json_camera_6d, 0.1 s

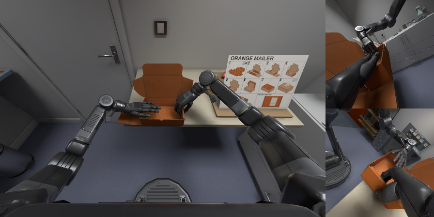R 112 20 657, -2 64 77, -96 19 -19, 8, tips 16 37 124, 24 62 125, 6 58 124, -10 42 58, -22 41 53. L -100 60 667, 48 61 64, -87 40 28, 30, tips 55 -104 74, 27 -144 97, 4 -154 102, -17 -142 101, -40 -123 85. Base. Camera 1445, 0 -64 -77
{"right": {"position": [0.112, 0.020, 0.657], "rotation": [0.268, 0.741, -0.616, -0.963, 0.193, -0.188], "gripper": 0.008, "thumb": [0.016, 0.037, 0.124], "index": [0.024, 0.062, 0.125], "middle": [0.006, 0.058, 0.124], "ring": [-0.010, 0.042, 0.058], "little": [-0.022, 0.041, 0.053]}, "left": {"position": [-0.100, 0.060, 0.667], "rotation": [0.086, 0.689, -0.720, -0.874, 0.399, 0.278], "gripper": 0.030, "thumb": [0.055, -0.104, 0.074], "index": [0.027, -0.144, 0.097], "middle": [0.004, -0.154, 0.102], "ring": [-0.017, -0.142, 0.101], "little": [-0.040, -0.123, 0.085]}, "base": [0.000, 0.000, 0.000]}

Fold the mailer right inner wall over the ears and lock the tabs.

{"right": {"position": [0.113, 0.022, 0.656], "rotation": [0.269, 0.740, -0.616, -0.963, 0.194, -0.188], "gripper": 0.000, "thumb": [0.017, 0.050, 0.119], "index": [0.022, 0.052, 0.122], "middle": [0.006, 0.053, 0.122], "ring": [-0.010, 0.042, 0.058], "little": [-0.022, 0.041, 0.052]}, "left": {"position": [-0.100, 0.060, 0.667], "rotation": [0.086, 0.689, -0.720, -0.874, 0.399, 0.278], "gripper": 0.029, "thumb": [0.055, -0.104, 0.074], "index": [0.027, -0.143, 0.097], "middle": [0.004, -0.153, 0.102], "ring": [-0.017, -0.145, 0.097], "little": [-0.040, -0.123, 0.085]}, "base": [0.000, 0.000, 0.000]}
